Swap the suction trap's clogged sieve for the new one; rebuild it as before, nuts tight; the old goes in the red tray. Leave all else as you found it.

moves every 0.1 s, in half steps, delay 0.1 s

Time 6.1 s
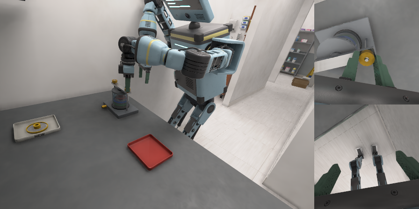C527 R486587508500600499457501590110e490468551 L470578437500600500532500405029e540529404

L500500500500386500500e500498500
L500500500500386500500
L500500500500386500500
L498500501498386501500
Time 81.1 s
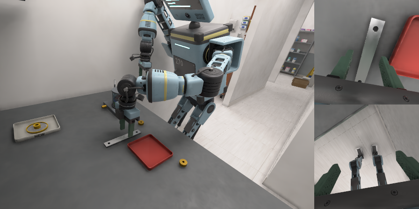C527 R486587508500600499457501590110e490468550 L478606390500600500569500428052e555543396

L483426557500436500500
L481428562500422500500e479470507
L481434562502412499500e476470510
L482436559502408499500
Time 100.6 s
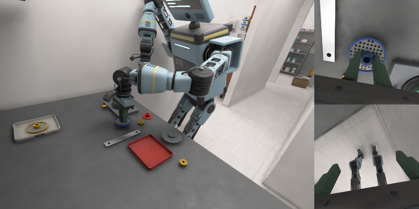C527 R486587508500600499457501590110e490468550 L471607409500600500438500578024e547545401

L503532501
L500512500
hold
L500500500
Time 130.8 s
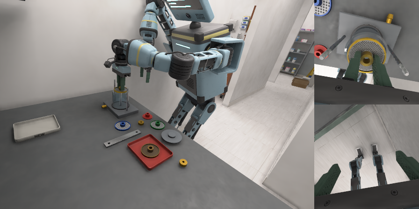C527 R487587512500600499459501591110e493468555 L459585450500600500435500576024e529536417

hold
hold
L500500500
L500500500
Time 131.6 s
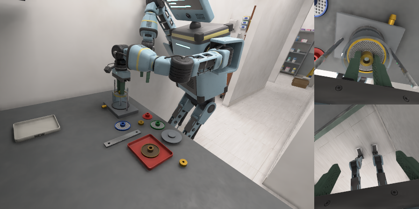C527 R487587512500600499459501591110e493468555 L459591450500600500435500576024e529539417

L500558500
L500556500
L500546500
L500534500
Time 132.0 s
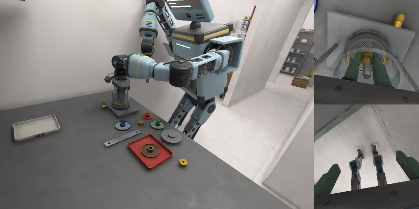C527 R487587512500600499459501591110e493468554 L459603450500600500435500576024e530544418

L502524499
L500512500
hold
hold
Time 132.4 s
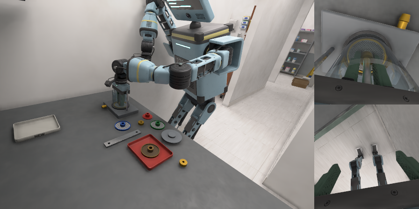C527 R487587512500600499459501591110e493468555 L459607450500600500435500576024e530547419

L500500500499500498513
hold
L500500500500500500500
hold
L500484500
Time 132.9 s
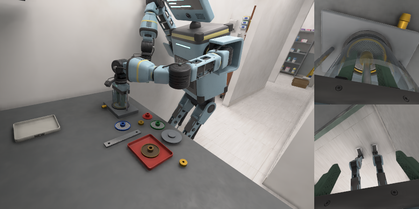C527 R487587512500600499459501591110e493468554 L459607450500600500435500576037e530547419

L500456500
L497430499
L500418500e496456493
L500414500e496452493
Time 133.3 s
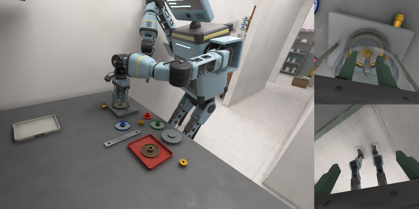C527 R487587512500600499459501591110e493468555 L459596450500600500435500576037e529540418

L500412500e495454496
L504420498e498462496
L509430495e505466493
L524450485
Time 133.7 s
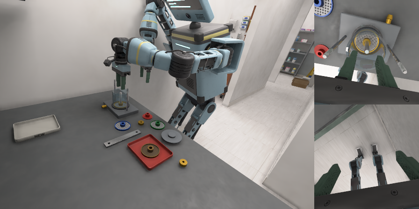C527 R487587512500600499459501591110e493468555 L460579450500600500435500576037e529533417

L548472470
L566488458
L580496451
L587504447
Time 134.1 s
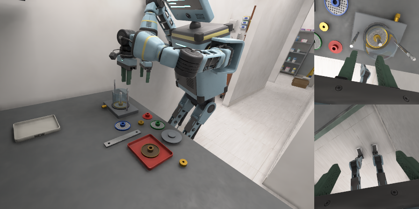C527 R487587512500600499459501591110e493468555 L469572444500600500435500576037e537531409

L589512446
L582528450e585510451
L575550454
L568566457502498499500
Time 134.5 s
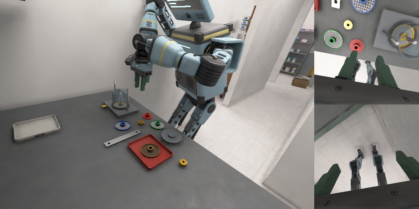C527 R487587512500600499459501591110e493468555 L488575433500600500435500576037e555533396

L564570459
L564568462
L562568463
L555562467
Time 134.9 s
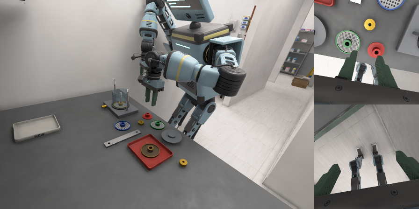C527 R487587512500600499459501591110e493468555 L503590424500600500434500575037e573538391

L544552472
L529534482
L512514493
hold
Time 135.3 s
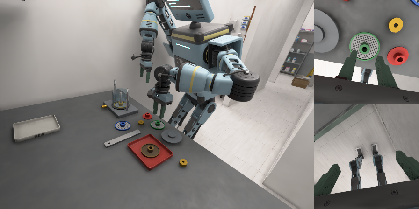C527 R487587512500600499459501591110e493468555 L513601418500600501434499575037e585541389

hold
hold
L501526497
L500552496
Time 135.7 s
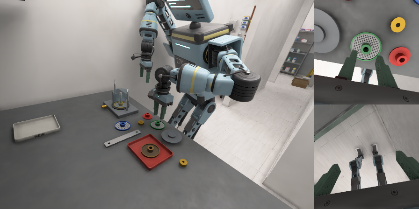C527 R487587512500600499459501591110e493468555 L513601418500600500434500575037e585541389

L501554497e495512503
L500540500
L500520500498500501500
hold
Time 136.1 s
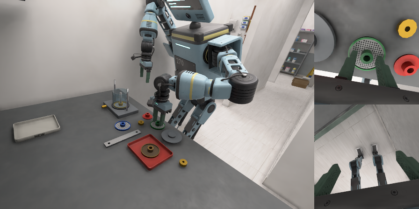C527 R487587512500600499459501591110e493468555 L513611417500600500434500575037e584544389

hold
L500500500500500500463
hold
hold
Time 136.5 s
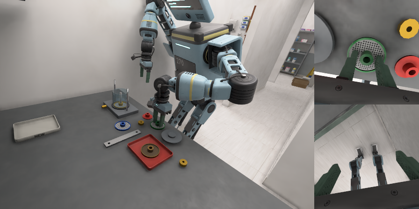C527 R487587512500600499459501591110e493468555 L513612417500600500434500575027e584544390

hold
L500496500
L498474501
L493446504
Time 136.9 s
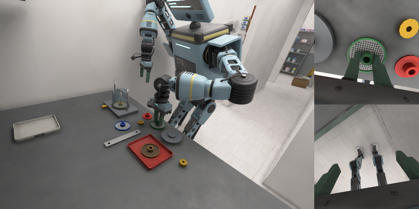C527 R487587512500600499459501591110e493468555 L513611417500600500434500575024e584544390

L480430513
L464426521
L452426530
L445428533
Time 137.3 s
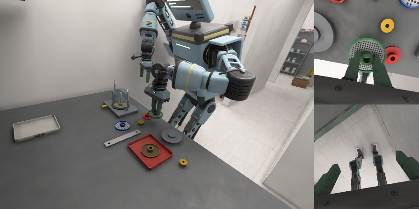C527 R487587512500600499459501591110e493468555 L508596421500600500434500575024e580541389

L444430534e431476516
L443430537e429472520
L443430537e431472523
L441434538
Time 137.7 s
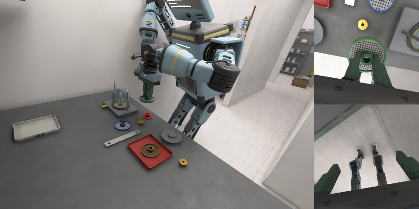C527 R487587512500600499459501591110e493468555 L495580428500600500434500575024e565536393

L431444541
L425466546
L421484548
L420494549
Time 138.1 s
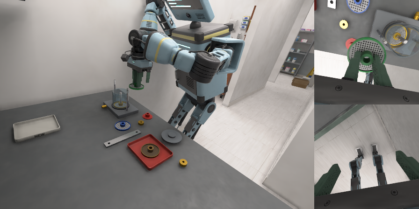C527 R487587512500600499459501591110e493468554 L479570438501600500434500575024e548531401

L421502548
L429506545
L444518534e455498544
L462534522e473506530
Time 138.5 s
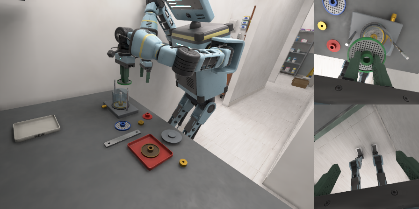C527 R487587512500600499459501591110e493468554 L463571448501600500434500575024e532530413

L481546510e490518515
L493546504
L500534500
hold
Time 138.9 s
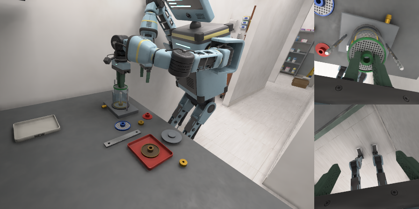C527 R487587512500600499459501591110e493468554 L459580450500600500434500575024e529534418

hold
hold
L503520501
L503538501
L502536499
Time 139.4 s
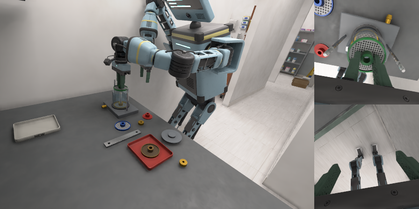C527 R487587512500600499459501591110e493468554 L459582450500600500434500575024e529534417

L499520498
L500510500
hold
hold
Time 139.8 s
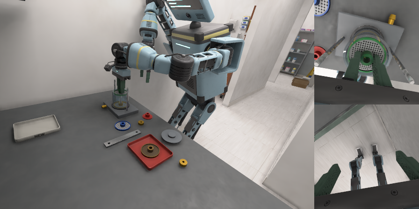C527 R487587512500600499459501591110e493468554 L460587450500600500434500575024e529538417

hold
L500524500
L500546500
L500556500
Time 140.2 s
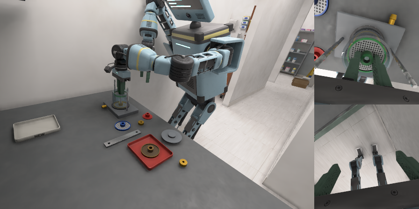C527 R487587512500600499459501591110e493468554 L460591450500600500434500575024e529538417

L500552500
L500544500
L500530500
L500514500
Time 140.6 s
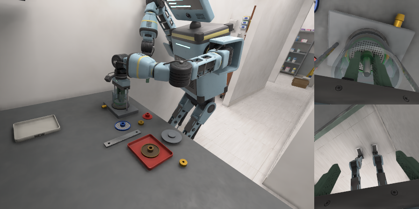C527 R487587512500600499459501591110e493468554 L460601450500600500434500575024e530544418

hold
hold
L500500500500500500513
hold
hold
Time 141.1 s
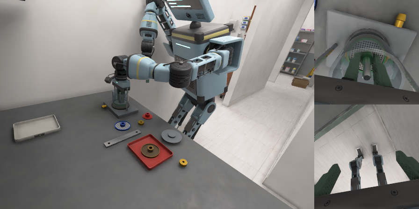C527 R487587512500600499459501591110e493468554 L460602450500600500434500575032e530545419

L500500500
L500484500e498486496
L500458500e497472495
L500434500
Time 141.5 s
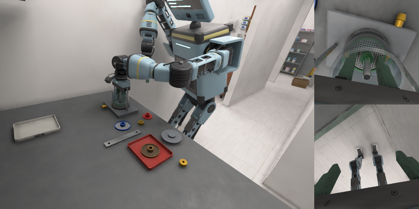C527 R487587512500600499459501591110e493468555 L460600450500600500434500575037e530542418

L500420500
L501418502
L500420500
L501432493
